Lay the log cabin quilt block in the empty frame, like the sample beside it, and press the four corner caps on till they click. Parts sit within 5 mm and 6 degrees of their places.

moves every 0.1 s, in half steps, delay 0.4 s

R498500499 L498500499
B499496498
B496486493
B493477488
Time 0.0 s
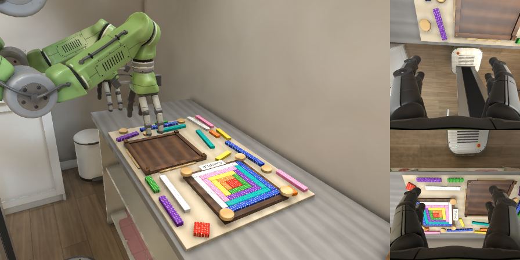C525 R466581443500600500448500585126t518426647i518574647m482574647r482426647e413546396 L422592510500600500552500415126t518574647i518426647m482426647r482574647e356552478

L502496489 B493477488
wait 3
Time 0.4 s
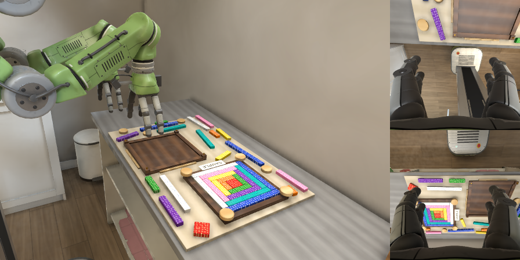C525 R467581441500600499449501586126t518426647i518574647m482574647r482426647e413546393 L423592508500600499551499414126t518574647i518426647m482426647r482574647e357552476

hold
R497498512
hold
hold
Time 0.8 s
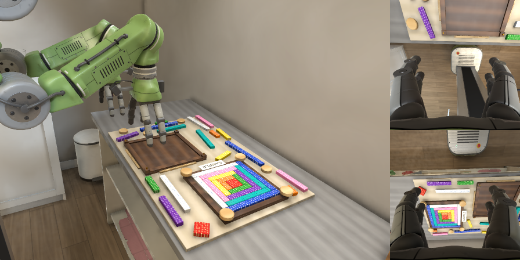C525 R469582430500600501450499587126t518426647i518574647m482574647r482426647e414546386 L427591498500600501550501413126t518574647i518426647m482426647r482574647e359552470

hold
hold
hold
hold
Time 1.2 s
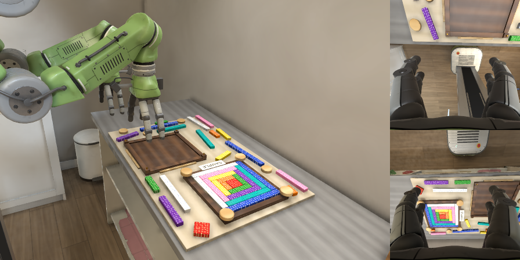C525 R468581434500600499450500587126t518426647i518574647m482574647r482426647e414546387 L426592502500600499550499413126t518574647i518426647m482426647r482574647e359552470

R513502502500504500500t500505500i500495500m500495500r500505500
R534504496500510500500t500511500i500489500m500489500r500511500
R569508497500518500500t500511500i500489500m500489500r500511500
R595512501500526500500t500509499i500489499m500489499r500511499
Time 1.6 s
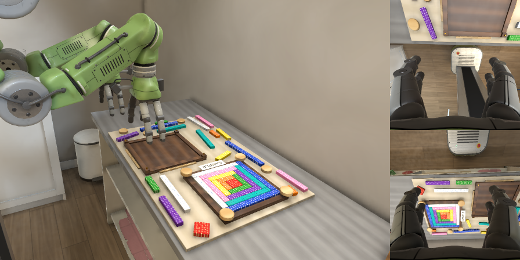C525 R469581432500600500450500587126t518426647i518574647m482574647r482426647e414546387 L426591500500600500550500413126t518574647i518426647m482426647r482574647e359552470

R615516497501532498500t500506500i500489500m500489500r500511500
R616518483501534498500t500505500i500489500m500489500r500511500e579504533
R599516448499534497500t500506500i500488500m500488500r500512500e556498510
R574516413499534497500t500507500i500489500m500489500r500511500e531502489
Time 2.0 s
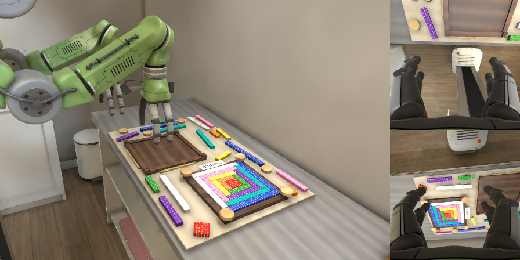C525 R476582433499600500456500590111t518436647i518564647m482564647r482436647e418547390 L426592501500600500550500413126t518574647i518426647m482426647r482574647e359552470

R552518385499534497500t500508500i500489500m500489500r500511500e511510476
R539520379499534497500t500508500i500489500m500489500r500511500e506506473
R535534389499530497500t500509500i500495500m500495500r500505500e507512476
R534548408499526497500t500509500i500496500m500496500r500504500
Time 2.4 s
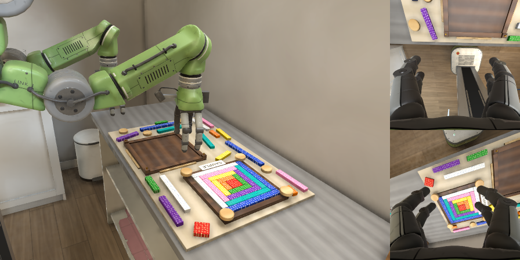C525 R500587426499600500480500598087t518445647i518548647m482548647r482452647e433548396 L427592501500600500550500413126t518574647i518426647m482426647r482574647e359552470

R527550441498518499500t500509500
R515540469498510499500t500502500i500492499m500492499r500508499
R505522489t500511498i500480496m500480496r500520496
Rt500502500i500498500m500498500r500502500
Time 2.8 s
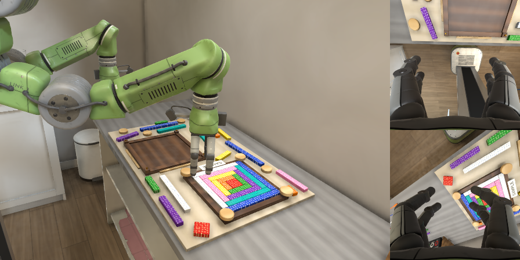C525 R509592403499600501502499600066t518456647i518538647m482538647r482462647e435549391 L426591501500600500550500413126t518574647i518426647m482426647r482574647e359552470

R496498499t500501500i500507501m500507501r500493501
hold
hold
Ri500502500m500502500r500498500
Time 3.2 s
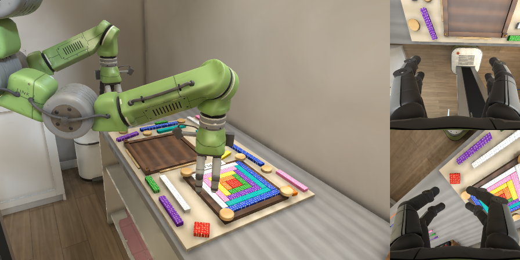C525 R512600398499600500509500600050t518463646i518529646m482529646r482471646e437554390 L426592501500600500550500413126t518574647i518426647m482426647r482574647e359552470

R499502502 L500502500
R497512501e500512500 L498512499e500512500
R497524501e500526500 L498526499e500526500
R497538498e500540500 L496538499e500540500
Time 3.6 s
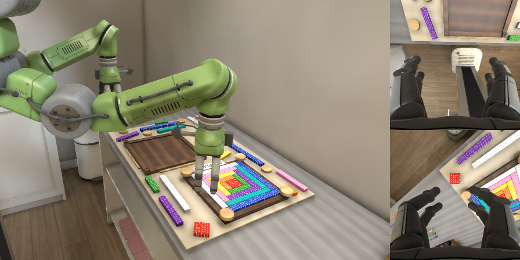C525 R512599397500600500509500600055t518464646i518535647m482535647r482465647e437554390 L426592501500600500550500413126t518574647i518426647m482426647r482574647e359552470

R498548499e500548500 L497548501e500548500
R498558499e500554500 L497556501e498554499
R497554501e500552500 L498556499e500552500
R497550501e498550499 L498552499e500550500
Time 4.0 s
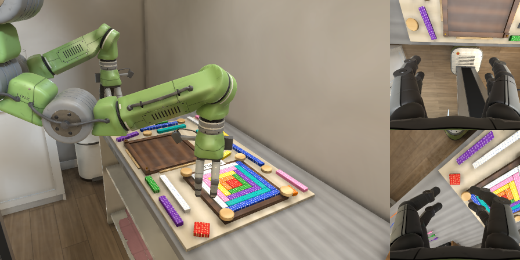C525 R512602398500600500509500600055t518464646i518536647m482536647r482464647e437556390 L426594501500600500550500413126t518574647i518426647m482426647r482574647e359554470

R497544501e500546500 L498546499e500548500
R498544499e500548500 L497546501e500548500
R498544499e500548500 L497546501e500548500
R498546499e500548500 L497546501e500548500
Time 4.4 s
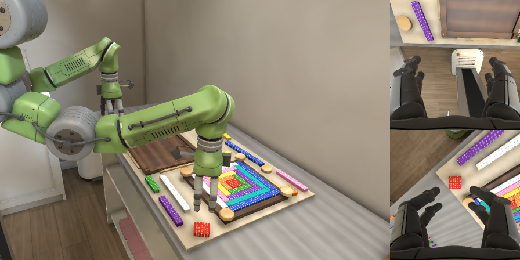C525 R512615398500600500509500600055t518464646i518536647m482536647r482464647e437567390 L426607501500600500550500413126t518574647i518426647m482426647r482574647e359565470

R499546502e500546500 L498546499e500546500
R499542502e500544500 L498544499e500544500
R498540499e500544500 L498540499e500542500
R498534499e500540500 L497534501e500538500
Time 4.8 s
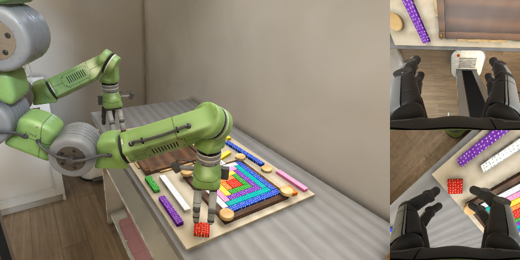C525 R512623397500600500509500600055t518464646i518536647m482536647r482464647e437576390 L426615501500600500550500413126t518574647i518426647m482426647r482574647e359575470

R498522499e500530500 L497522501e502528501
hold
L498500499
Re500500500 Le500500500
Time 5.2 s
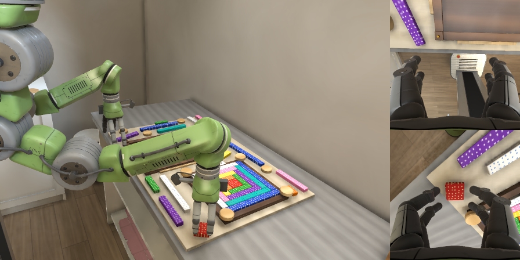C525 R512632398500600500509500600055t518464646i518536647m482536647r482464647e437586390 L426624501500600500550500413126t518574647i518426647m482426647r482574647e359584470

hold
hold
R494512501t500504500i500496500m500496500r500504500
R492524502t500505500i500495500m500495500r500505500
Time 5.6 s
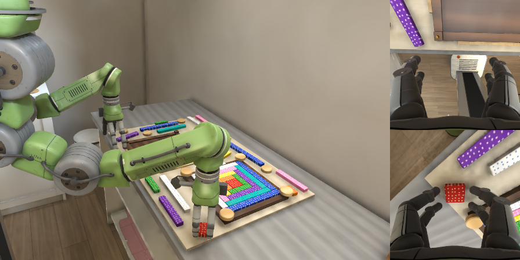C525 R512635398500600500509500600055t518464646i518536647m482536647r482464647e437589390 L426627501500600500550500413126t518574647i518426647m482426647r482574647e359587470

R492520502t500505500i500495500m500495500r500505500
Rt500505500i500495500m500495500r500505500
R498500499t500505500i500495500m500495500r500505500
Rt500501500i500498500m500498500r500502500
Rt500504499i500493498m500493498r500507498
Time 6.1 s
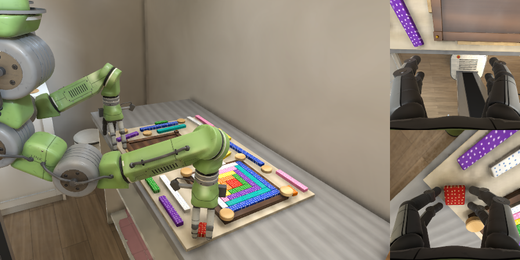C525 R511638398500600500509500600050t518467646i518533647m482533647r482467647e436591390 L426627501500600500550500413126t518574647i518426647m482426647r482574647e359587470

R498496499t500509497i500486496m500487496r500513496
R498476499t500512497i500483495m500483495r500517495
R498454503
R492440519501498498500
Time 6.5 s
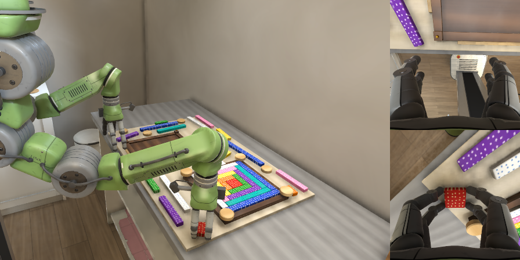C525 R511639398500600500509500600042t518472647i518529647m482529647r482471647e436591390 L426627501500600500550500413126t518574647i518426647m482426647r482574647e359587470

R484444539500494500500t500510497
R472464575500488500500
R461486606500482500500
R457498627500478500500
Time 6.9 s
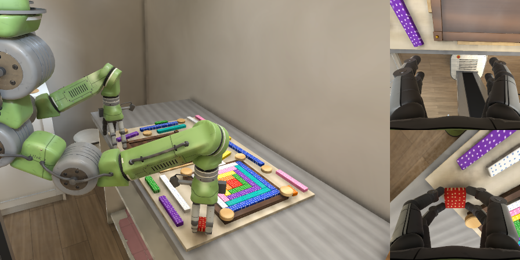C525 R511633398500600500509500600038t518473646i518528646m482527646r482473646e436589390 L426627501500600500550500413126t518574647i518426647m482426647r482574647e359587470

R452500634500478500500
R452500638502478501500
R450498637502478501500
R453498637502476501500e513494549
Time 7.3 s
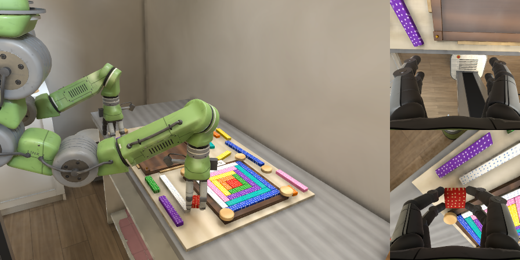C525 R505627415501600500499500600038t518473646i518528646m482527646r482473646e435586393 L426627501500600500550500413126t518574647i518426647m482426647r482574647e359587470

R451500636502476501500e514494555
R453500637503478499500e514492562
R452500638503478499500
R452498638503478499500
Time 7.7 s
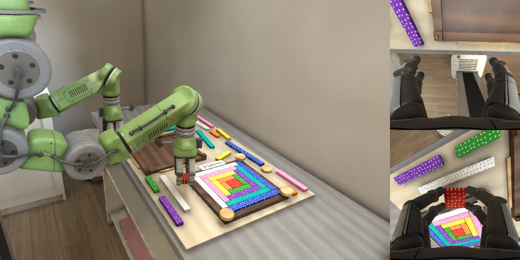C525 R496627443500600499484501599038t518473646i518528646m482527646r482473646e435587400 L426627501500600500550500413126t518574647i518426647m482426647r482574647e359587470

R452498638503476502500
R454498635503478502500
R457502627503480499500
R463516603503482499500
